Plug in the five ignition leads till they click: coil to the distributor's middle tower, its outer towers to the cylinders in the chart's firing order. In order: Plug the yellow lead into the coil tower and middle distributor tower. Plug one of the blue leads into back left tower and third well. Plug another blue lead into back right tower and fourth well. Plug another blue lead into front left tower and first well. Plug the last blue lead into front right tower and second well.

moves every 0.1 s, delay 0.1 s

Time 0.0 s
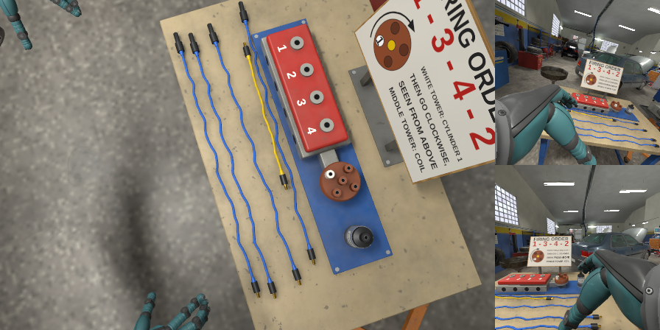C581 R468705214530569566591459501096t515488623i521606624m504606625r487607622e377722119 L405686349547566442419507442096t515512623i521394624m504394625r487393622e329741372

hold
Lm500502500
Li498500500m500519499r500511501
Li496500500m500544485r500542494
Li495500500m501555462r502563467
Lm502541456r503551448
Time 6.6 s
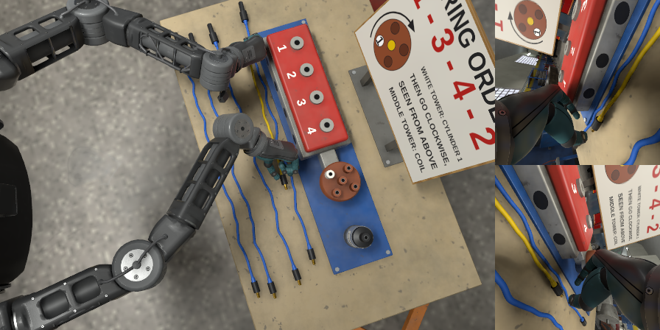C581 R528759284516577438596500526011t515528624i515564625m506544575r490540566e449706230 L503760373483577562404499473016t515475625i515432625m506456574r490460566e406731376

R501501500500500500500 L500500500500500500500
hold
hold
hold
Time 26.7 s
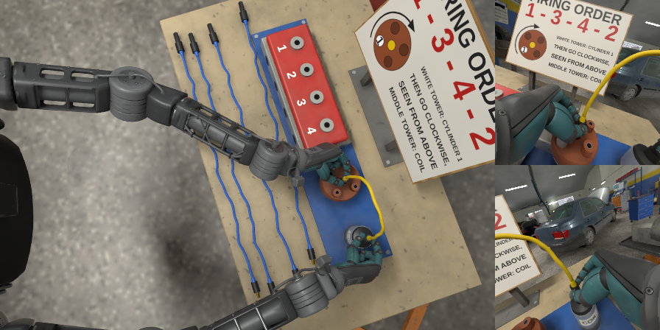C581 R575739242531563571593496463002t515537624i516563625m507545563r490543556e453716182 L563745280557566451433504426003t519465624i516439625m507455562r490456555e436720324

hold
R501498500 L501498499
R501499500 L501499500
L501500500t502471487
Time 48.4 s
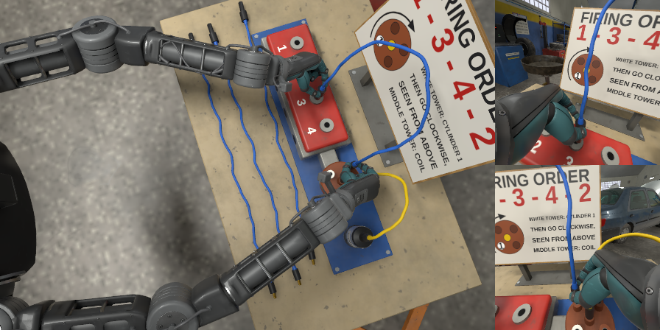C581 R569737286501580560600496504004t515534624i515560626m507544560r490544556e467705206 L549735335552577464441503419007t517469624i517438625m507455563r490457556e420712351

hold
hold
hold
hold
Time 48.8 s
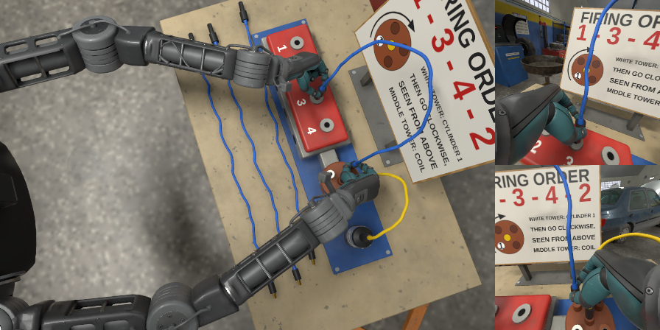C581 R569737286501580560600496504004t515534624i515560626m507544560r490544556e467705206 L549735335552577464441503419007t517469624i517438625m507455563r490457556e420712351

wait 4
R501503499 L501501503
R501505499 L501503505
R501506499 L501504504
L501502502
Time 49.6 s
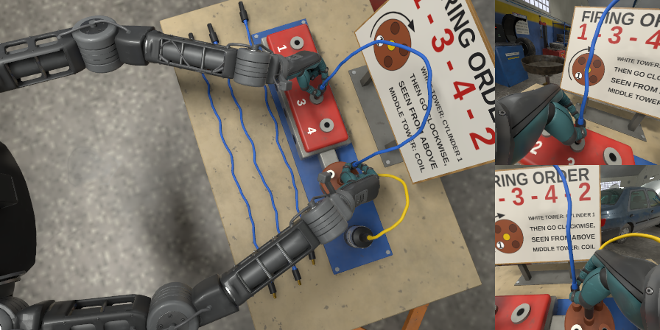C581 R569738286501580560600496504004t515534624i515560626m507544560r490544556e467705207 L549736337552577464441503419007t517469624i517438625m507455563r490457556e420712351

R500503499 L501501500t502474490
hold
L500500500
hold
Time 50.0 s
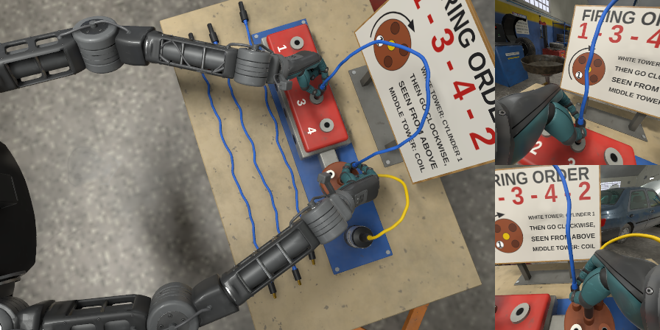C581 R569738285501580560600496504004t515534624i515560626m507544560r490544556e467705206 L549737337552577464441503419007t516469624i517438625m507455563r490457556e420712351

hold
hold
hold
hold
hold
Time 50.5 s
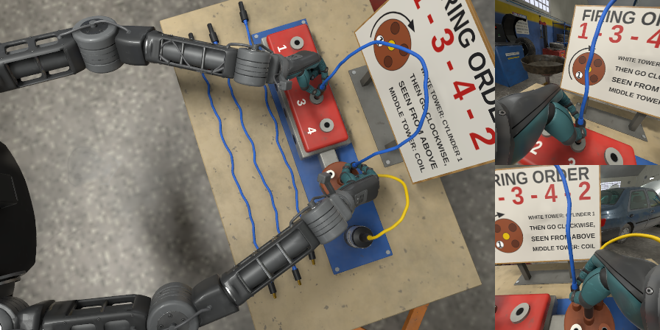C581 R569738285501580560600496504004t515534624i515560626m507544560r490544556e467705206 L549737337552577464441503419007t516469624i517438625m507455563r490457556e420712351

hold
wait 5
R500504500 L500501500
R500506500 L500503499
R499507500 L500504499
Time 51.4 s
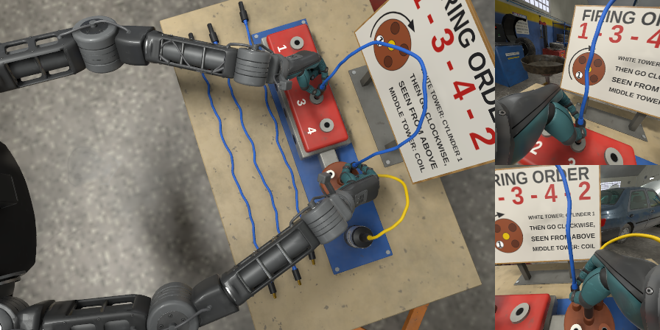C581 R569739285501580560600496504004t515534624i515560626m507544560r490544556e467706207 L549737337552577464441503419007t516469624i517438625m507455563r490457556e420713351

R499507500 L500504499
R500506499 L500503500
R500506500 L500503500
R499506500 L500502501
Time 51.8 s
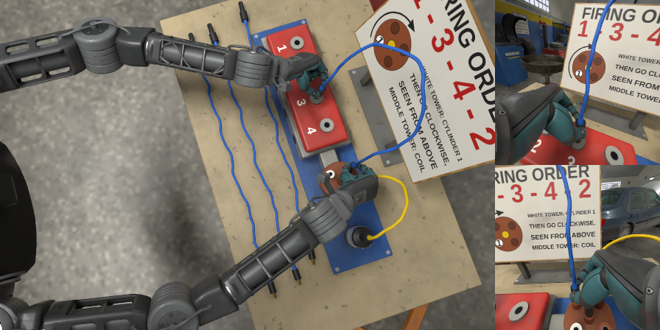C581 R569740285501580560600496504004t516534624i515560626m507544560r490544556e467706207 L549738336552577464441503419007t516469624i517438625m507455563r490457556e420713351

R499506499 L500502500
hold
hold
hold
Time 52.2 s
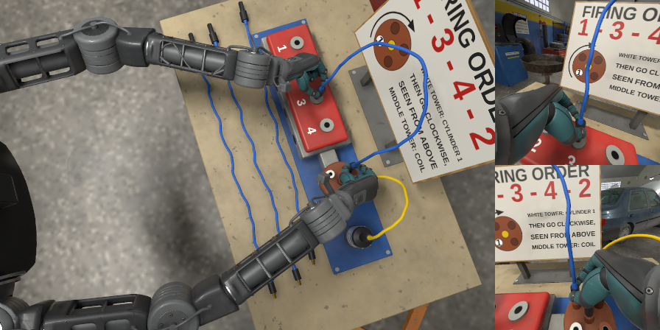C581 R569740285501580560600495504004t516534624i515560626m507544560r490544556e467706206 L549739336552577464441503419007t516469624i517438625m507455563r490457556e419714351

hold
hold
hold
hold
L499500500
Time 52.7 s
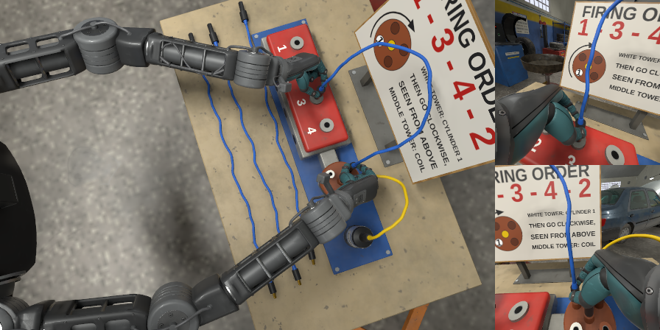C581 R569740285501580560600495504004t516534624i515560626m507544560r490544556e467706206 L549739336552577464441503419007t516469624i517438625m507455563r490457556e419714351

hold
hold
hold
hold
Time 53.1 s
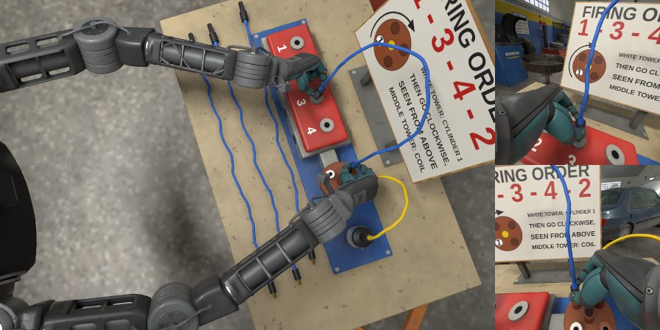C581 R569740285501580560600495504004t516534624i515560626m507544560r490544556e467706206 L549739336552577464441503419007t516469624i517438625m507455563r490457556e419714351

hold
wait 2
Rt503531487i506469485 L500503499t503472488i505529486
R499506499 L499507499e500500502
R498507499 L499509498
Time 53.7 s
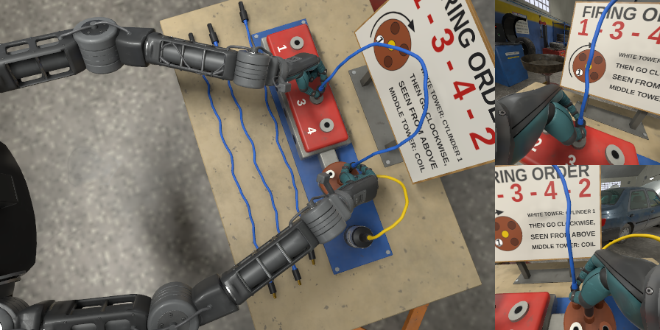C581 R569740286501580560600495504003t516534624i516560626m507544560r490544556e467706206 L549740336553577464441503419007t516469624i515439625m507455563r490457556e419714351

R498507499 L499510498
R497508499t503531486i506468484 L498513498
L497514498
R496511498 L497511498
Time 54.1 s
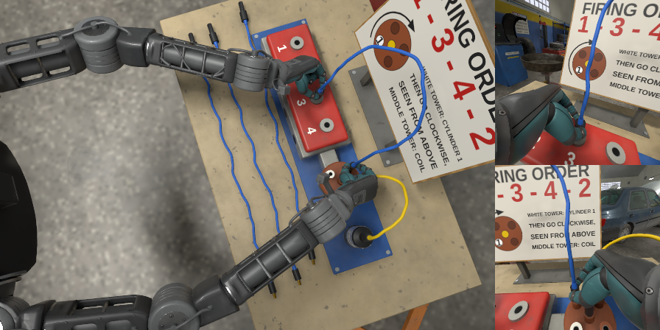C581 R569740285502580560600495504003t516534624i516560626m507544560r490544556e467707205 L549742336553577465441504419007t516469624i515439625m507455563r490457556e419715352

R495513498 L496513498
R494516497 L495514498
R493518497 L494516498
R493518497 L493518498t501471488
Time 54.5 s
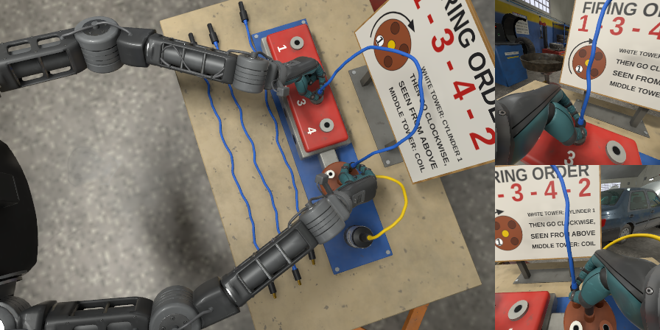C581 R569742285502580560600495504003t517534624i516560626m507544560r490544556e467708204 L549743336554577465441504419007t517469624i516439625m507455563r490457556e418716352

R492520496 L493519498
R491522496 L493516498
R490525496 L492516498
R489527496 L491517497
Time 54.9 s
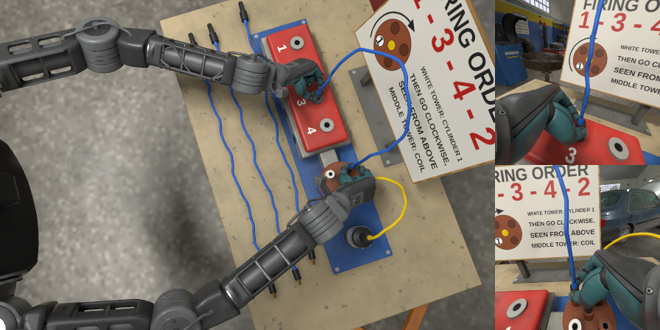C581 R568742285503579561600493504003t517534624i516560626m507545560r490544556e467709202 L548746336554576465441504419007t517469624i515439625m507455563r490457556e417718353

R488529496 L490518497
R488529496
R489525496
R492519497 L493512498
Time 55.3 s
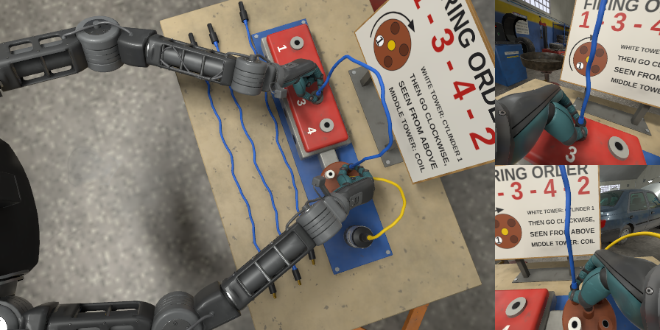C581 R568744285503579561600493504003t518535624i516560626m507545560r490544556e467710201 L548746336554576465441504419006t518468624i515438625m507455563r490457556e417719354

R495512499 L496506498
R497506500 L498501499
R500501501 L500497499
R500500500 L501497499
